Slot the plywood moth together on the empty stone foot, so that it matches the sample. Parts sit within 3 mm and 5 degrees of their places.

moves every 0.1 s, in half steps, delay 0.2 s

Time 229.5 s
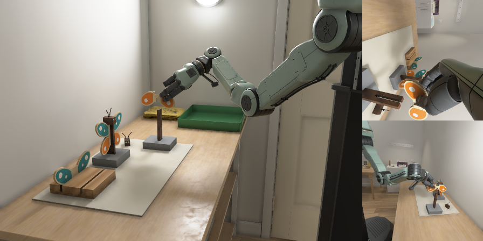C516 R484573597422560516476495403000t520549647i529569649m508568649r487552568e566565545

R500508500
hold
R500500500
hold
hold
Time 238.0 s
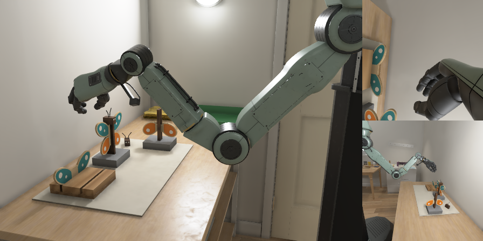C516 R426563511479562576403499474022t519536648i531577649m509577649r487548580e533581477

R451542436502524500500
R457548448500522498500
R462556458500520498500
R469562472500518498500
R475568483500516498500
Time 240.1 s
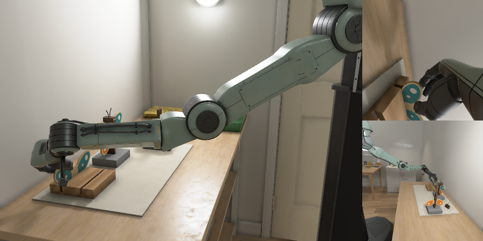C516 R408607495516561577402501520022t519536648i531577649m509577649r487548580e513557459

R503532516
R503518510m500497500
R502506504t500502500i499500500
Rt501509497i499497499m499496498r500500497
Rt502517495i499493498m499492497r500500496
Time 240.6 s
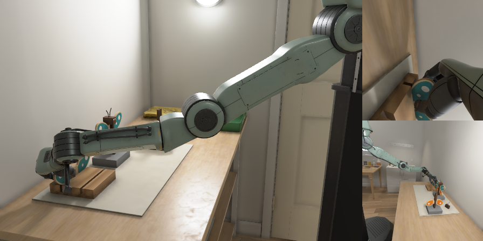C516 R409614499517562577402502520014t519540648i531573649m509573649r487548580e513556461

Rt500498501i500501501m500501501r500500501
R500500500t499494502i500503501m500503501
Rt500501500i500500499m500499500r500501500
Rt501515495i499492497m500492497r500500496
R500500500t502521492i499490497m500490496
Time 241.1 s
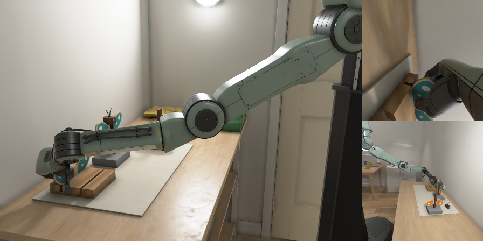C516 R409614499517562577402502520010t520543648i530573650m508572649r487548579e513556461

Rt500495502i501505502m500502502r500499502
Rt500503500i500502501m499499500r500500502
Rt501512496i499497499m499494498r500501498
Rt502519492i498492497m499491495r500500496
Rt502517493r500500497
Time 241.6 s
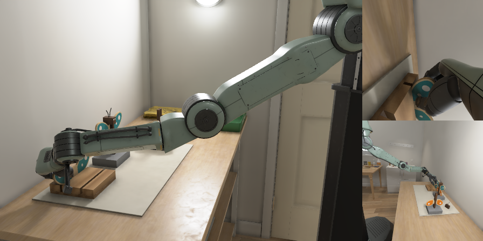C516 R409614499517562577402502520004t520547647i530571649m508569649r487548578e513556461

Rt502518493i499493497m500489495r500500497
Ri500493498r500501497
Rr500501497
R500498500r500501497
R500488500
R500474500r500501497
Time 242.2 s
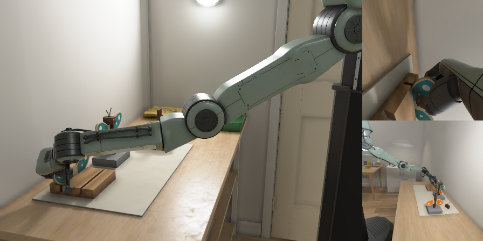C516 R409614499517562577402502520001t520549647i530569649m509568649r487549571e513556461

R502454502502498500500
R504438504502494500500
R506434510502490500500
R509436516504488498500
R513440521504486498500
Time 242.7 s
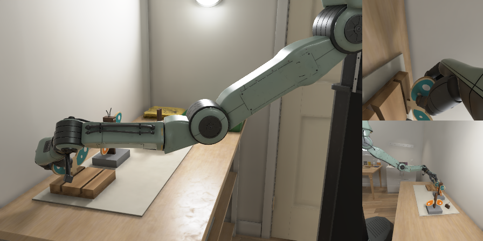C516 R409604500515562577401502517000t520549647i531569649m509568649r487551568e516562462

R517438529504482498500
R522436537506480498500
R526434545506478498500
R531434551506474496500
R537436558506470496500
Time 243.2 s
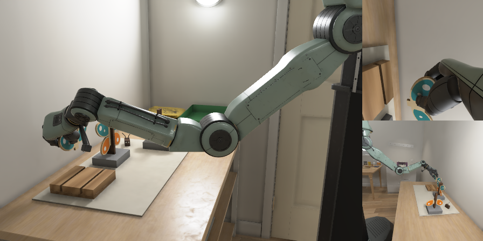C516 R412588506504559580400503503000t520549647i531569649m509568649r487551568e524572467

R541440564506468496500
R545444568506468494500
R548450572504468494500
R552456573504468494500
R556462575502468494500
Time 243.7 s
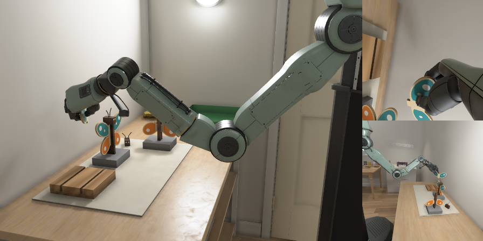C516 R422569523480555581405508471000t520549647i531569649m509568649r487551568e532580479

R558468577500466494500
R560474581498466494500
R564480585498468494500
R566486585496468494500
R568494585494468496500
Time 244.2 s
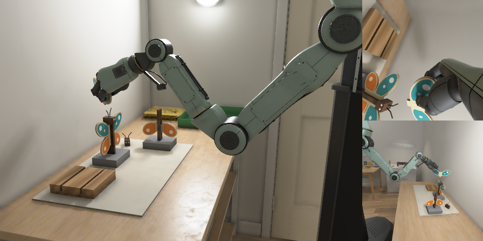C516 R437559543457555572420512442000t520549647i531569649m509568649r487551568e539581498

R568500585492470496500
R568506585492472496500
R570512585492472498500
R570518583490474499500
R568522581490476499500
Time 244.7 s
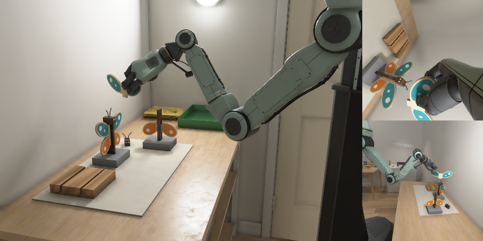C516 R456557565439558553441512420000t521549647i531569649m509568649r487551568e549578519

R568526581490476499500
R568530579490476501500
R566534575492476500500
R562536571492478500500
R551534557492482502500
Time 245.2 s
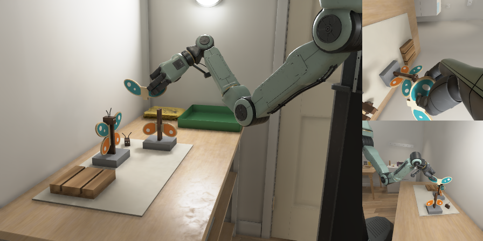C516 R475564586428562531464504407000t521549647i531569649m509568649r487551568e561571537

R534530540494484502500
R517520521496490500500
R506510508
hold
R500502498
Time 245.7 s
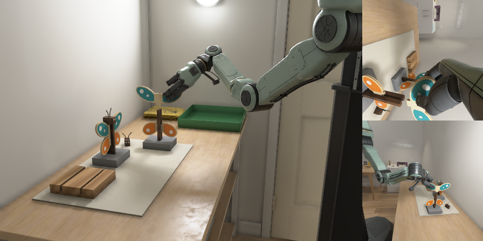C516 R487572599422561514480497402000t521549647i531569649m509568649r487551568e567562547

hold
hold
hold
R502504500504494500500
R502510500506490500500
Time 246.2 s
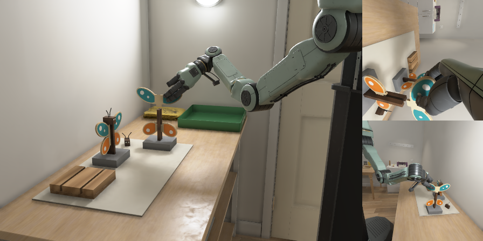C516 R487573599422562514480497402000t521549647i531569649m509568649r487551568e567563547

R500508500504494500500
R500504500
R502504500
R502504500
R500504500
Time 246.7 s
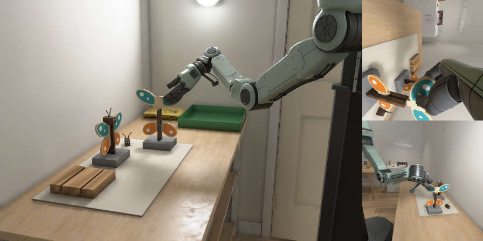C516 R487575599422561512485500401000t521549647i531569649m509568649r487551568e566562548

R500506500
R500508498
R500508498
R500504500i499494498m499489494r500501500
hold
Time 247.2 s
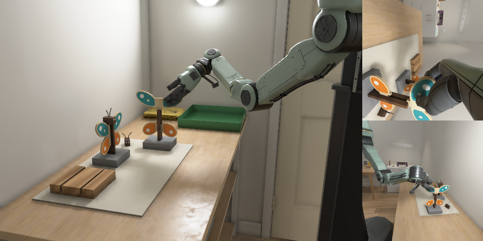C516 R487577599422561512485500401000t521549647i531569649m509568649r487551568e566562547

R500500500
hold
hold
hold
R500518500502498498500
R500538500502496496500
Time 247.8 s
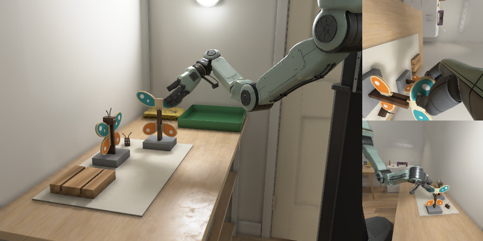C516 R487577599422561512484500401000t521549647i531570649m509568648r487552567e566562547

R500544500
R502542500
R502532500
R502520498
R500512498
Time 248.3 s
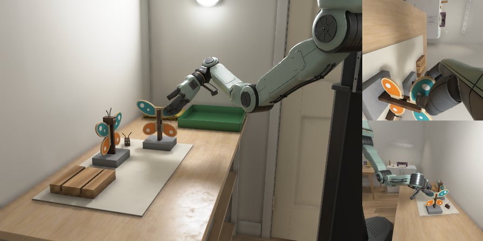C516 R487587599423563511486501401000t521549647i531570649m509568648r487552567e566564546

R500510500
R500510500
R500512500
R500510500
R500506500
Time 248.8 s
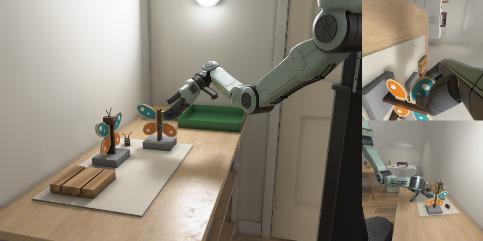C516 R487591599423563511486501401000t521549647i531570649m509568648r487552567e567565546

hold
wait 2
Rt501509497i499497499m499494498
Rt499500500i500499500m500499500
R506494500t500499500i500501500m500501500
R514482499
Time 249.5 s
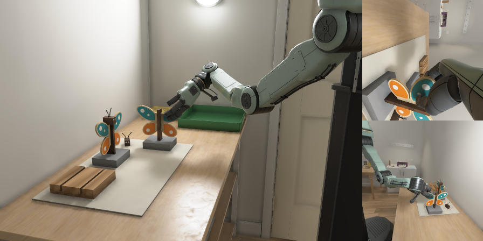C516 R487592599423563511486501401001t521549647i530570649m509568649r487552567e567565546

R524462509t500500499i500501499m500501499
R533442522i500501500
R532436534t500497500i500503500m500503500
R526446543t500497500i500501500
R516462535t500498500
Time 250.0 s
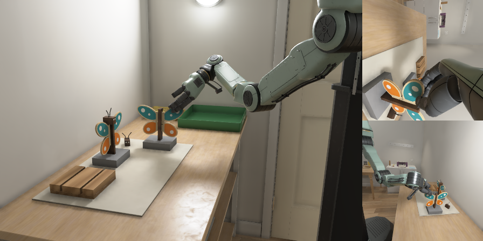C516 R493582602423563512486501401006t521547647i531575650m509570648r487552567e569563548

R505484516t500497501m500501500r500499503
Rt499495501m500502500r500499506
Rm499502501r500499506
R500500498t499496501i500500501r500499507
Rt500496501i500502501r500499504
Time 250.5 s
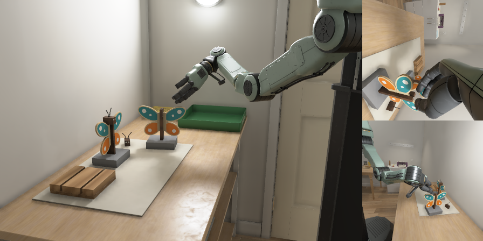C516 R495576607423563511486501401014t520541648i531575649m509574649r487550572e570555554

Rt499487503i498514503m499493495
Rt499471503i496530503m498478472r500500501
Rt500458500i494538500m500477451r500499502
Rt501466498i492533496m500490454r500499503
Rt501477496i493519495m501499476
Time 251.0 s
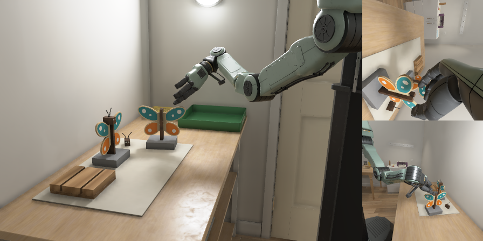C516 R495576607423563511486501401041t519518652i528599653m507556629r487549577e570555554

Rm501500492
Ri498503499m501501495
hold
B499500501
B495500504
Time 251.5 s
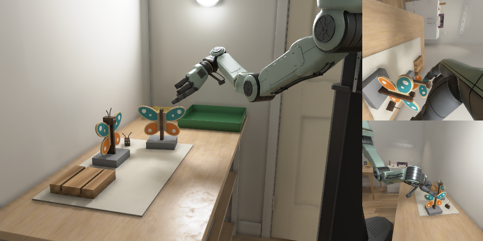C516 R495576607423563511486501401083t520487648i520626648m508552591r487548580e570555554

B488500508
B481500512
B474500516
R504498502 B467499520
R502500500 B462499524
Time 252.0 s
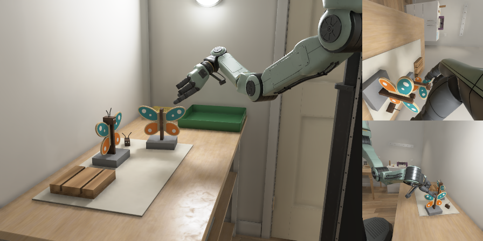C516 R498576607423563509489501401083t520487647i520625648m508553590r487548580e572555555

B457499525
B452499527
B448499530
B444498533
R500498500 B441498535
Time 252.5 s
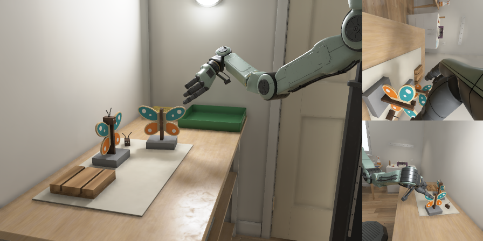C516 R505576607422563503497501400083t520487647i520625648m508553590r487548580e585556562

B439498535
B438498535
B437498536
B438498536
B439498536
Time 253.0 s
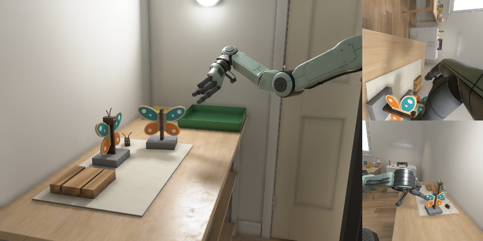C516 R518576609423563491512501401083t520487647i520625648m508553590r487548580e602556575

B440498535
B443498533
B446498531
B450498528
B455498525
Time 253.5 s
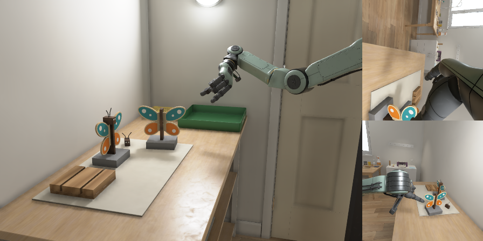C516 R529576612424563481525501403083t520487647i520625648m508553590r487548580e618556590

B460499522
B465499518
R500500500 B471499516
R500500500 B478499513
B484499508
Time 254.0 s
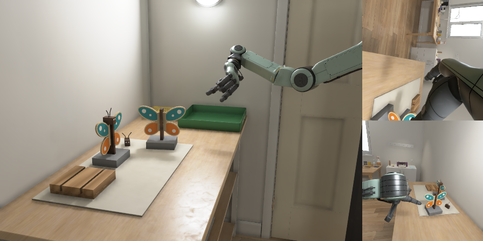C516 R537576616427563474535501406083t520487647i520625648m508553590r487548580e627556602

B491499504
hold
hold
hold
R500500500
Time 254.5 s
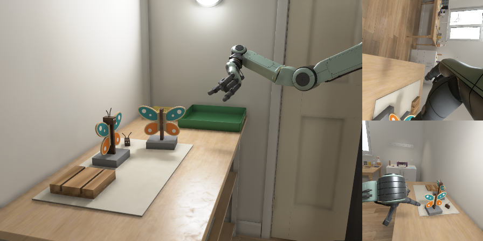C516 R540576618427563472537501407083t520487647i520625648m508553590r487548580e630555607

hold
hold
hold
R500500498 B500500500
R500500496
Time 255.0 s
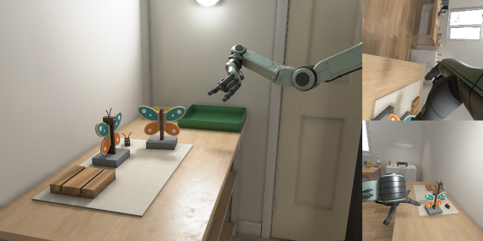C516 R539576617427563472537501407083t520487647i520625648m508553590r487548580e630555607

R500500496 B500500498
B500500497
R500498498 B499500497
R498498494500498500500 B499500496
R498500492 B500500495
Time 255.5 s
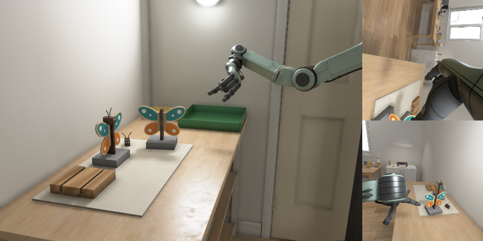C516 R539576617427563472536501407083t520487647i520625648m508553590r487548580e630556607

R498500492 B500500495
R495500488500498500500 B499500494
R495500486 B499500493
R497500486500498500500 B499500492
R495500484500498500500 B499500492
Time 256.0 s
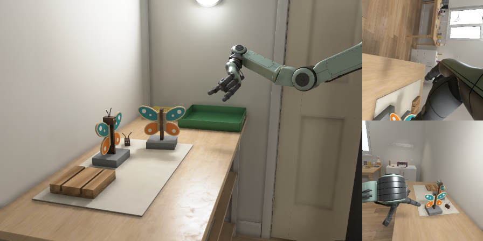C516 R540576618427563473536501407083t520487647i520625648m508553590r487548580e631556607

R493498480500496500500 B499500492
R493500480 B499500491
R493500478500496500500 B499500490
R493500478 B498500489
R493498476500496500500 B498500488
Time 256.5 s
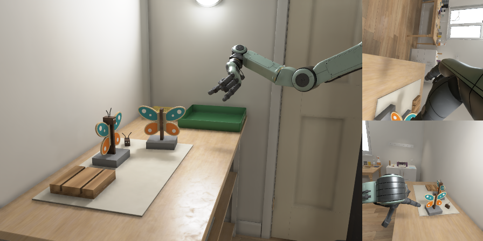C516 R540576620427563473535501406083t520487647i520625648m508553590r487548580e631556608

R493500474500496500500 B499500487
R491500472500496500500 B499500487
R488500469500494500500 B498500487
R488498467500494500500 B498500486
R490498466500496500500 B498500486
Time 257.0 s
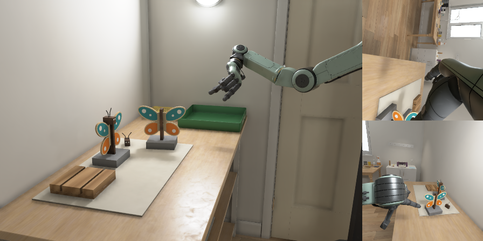C516 R540576621427563474535501406083t520487647i520625648m508553590r487548580e631557609

R490500464498494500500 B498500485
R488500463498494502500 B498500484
R486500465500494502500 B498500483
R486500463500494500500 B498500483
R486500461500494500500 B498500483
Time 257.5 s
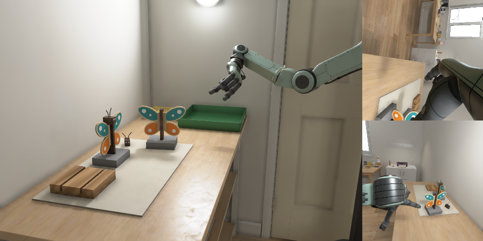C516 R541576622426562474534501406083t520487647i520625648m508553590r487548580e632559610

R486500457500494500500 B498500482
R486498455500492500500 B497500481
R486498457500492500500 B497500481
R486500457500492500500 B498500481
R484500453500492500500 B498500480
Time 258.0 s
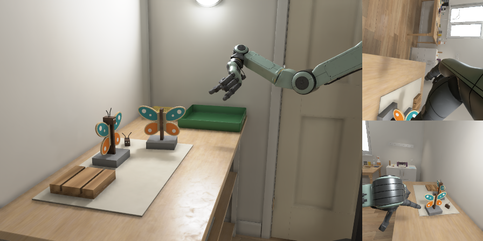C516 R541576623426563475534501406083t520487647i520625648m508553590r487548580e632560611

R481500449500492500500 B497500480
R483500451500492500500 B497500479
R486500453498492500500 B497500479
R483500451498492500500 B498500478
R481500447500492500500 B498500478
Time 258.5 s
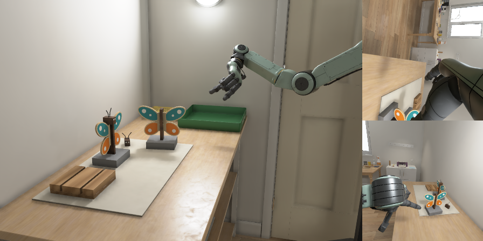C516 R541576624426563475533501406083t520487647i520625648m508553590r487548580e632561613

R481500447500492500500 B497500478
R481500445500492500500 B497500478
R481498445500490500500 B497500477
R481498447500490500500 B497500477
R479500445500492500500 B497500476
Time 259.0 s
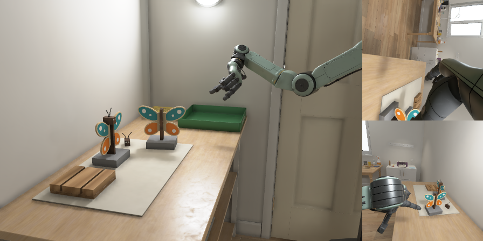C516 R541576624426563476532501405083t520487647i520625648m508553590r487548580e633563614

R479500443500492500500 B497500476
R481500443498490500500 B497500476
R481500441498490502500 B497500476
R479500441500490500500 B497500476
R479500441500490500500 B497500476
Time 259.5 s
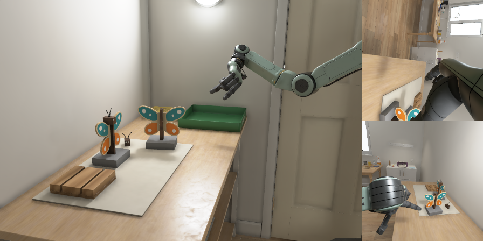C516 R542576625426563476532501405083t520487647i520625648m508553590r487548580e633563615

R479498441500490500500 B497500475
R479500441500490500500 B497500475
R479500441500490500500 B497500476
R479500439500490500500 B497500476
R477498439500490500500 B497500475
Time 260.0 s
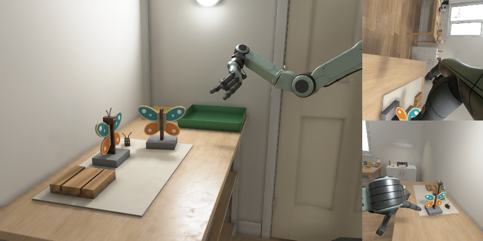C516 R542576626426563476532501405083t520487647i520625648m508553590r487548580e634564617

R477498441498490502500 B496500475
R479500441498490502500 B496500475
R479500439500490500500 B497500475
R479498439500490500500 B497500475
R477500439500490500500 B497500476
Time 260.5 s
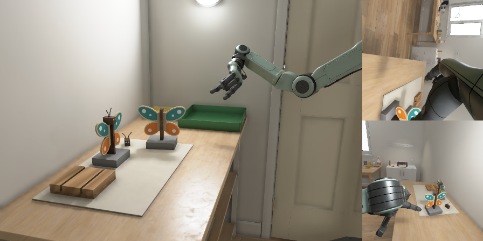C516 R542576627426563476532501405083t520487647i520625648m508553590r487548580e635565618

R477500439500490500500 B497500476
R479500439500490500500 B497500476
R479500441500492500500 B497500475
R479500441498492500500 B497500476
R479500441498490500500 B497500476
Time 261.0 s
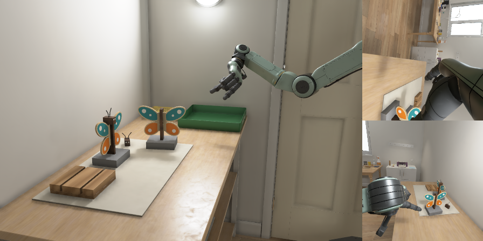C516 R542576626426563476532501405083t520487647i520625648m508553590r487548580e635565619

R479500441500490500500 B497500476
R479500441500490500500 B497500477
R479500441500490500500 B497500477
R479498443500490500500 B497500477
R481498443500490500500 B497500477
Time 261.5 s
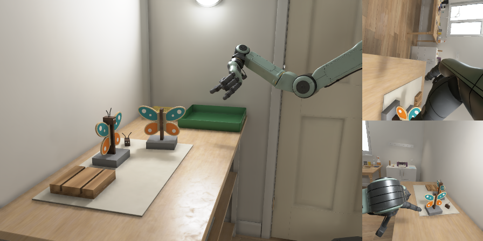C516 R542576627426563476531501405083t520487647i520625648m508553590r487548580e636566620

R481500443500490500500 B497500478
R479500445500492502500 B498500478
R479500445500492502500 B498500479
R481500447498490500500 B497500479
R481500447498490500500 B497500479
